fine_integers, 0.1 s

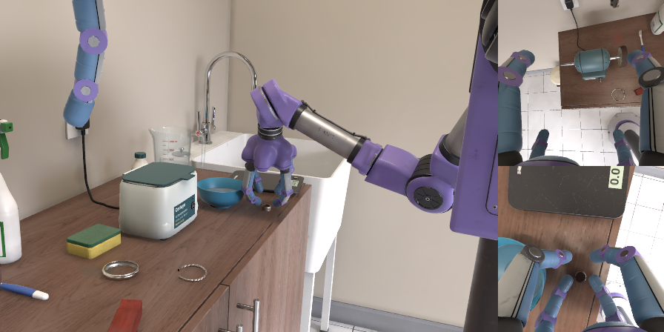R 568 -493 37, 11 -32 -94, -89 40 -24, 49, tips 0 -35 179, 35 0 179, 0 34 179, -35 0 179. L 471 415 425, 49 18 -85, 64 -74 21, 195, tips 0 110 179, 110 0 179, 0 -110 179, -110 0 179. Camera 95 673 442, 40 -88 -26, -90 -43 5
56760,-49313,3749,16042,-25553,5137,4937,0,-3472,17868,3450,-1,17868,1,3425,17905,-3450,-2,17870,47106,41548,42489,27846,11289,8489,19540,0,10979,17881,10987,-3,17877,1,-10987,17877,-10986,2,17877

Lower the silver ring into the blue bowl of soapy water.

56763,-49315,2550,16056,-25567,5168,4960,0,-3453,17833,3442,-1,17915,1,3448,17915,-3441,-2,17916,47106,41550,42485,27847,11288,8488,19540,0,10979,17881,10987,-3,17877,1,-10987,17877,-10986,2,17877
